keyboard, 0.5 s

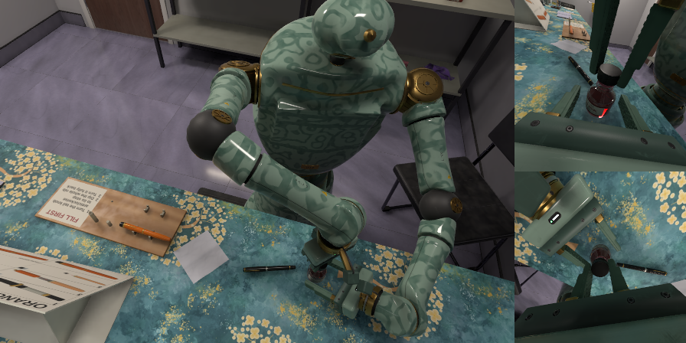R 174 715 282, 1 100 0, -88 0 -48, 29. L 176 769 279, -76 32 57, 60 0 80, 70. Base. Camera 1563, 2 79 61, 100 -3 0

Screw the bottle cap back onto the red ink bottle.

R> f1 x5 L> a4 f1 w3 x34
